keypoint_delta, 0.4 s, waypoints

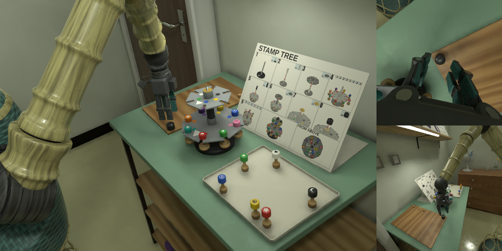R -182 693 1193, 0 100 -1, 23 1 97, 48. Base. Camera 779, -8 54 84, 99 15 0

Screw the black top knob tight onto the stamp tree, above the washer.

R498557501501500502499499502 B500500500
